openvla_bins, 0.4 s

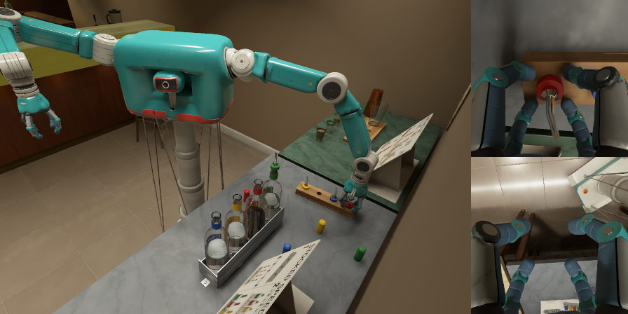R -641 -92 882, -1 81 59, 100 2 -2, 56, tips 0 -35 123, 34 0 123, 0 35 123, -35 0 123. L 461 188 1054, -1 80 60, -98 10 -15, 43, tips 0 28 123, 28 0 123, 0 -28 123, -28 0 123. Base. Camera 814, 2 -81 -59

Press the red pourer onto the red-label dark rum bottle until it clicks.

128 128 128 128 128 128 114 128 128 128 128 128 128 128 128 128 128 128 128 128 129 128 128 128 128 22 128 117 123 113 128 120 128 145 120 144 128 120 128 128 128
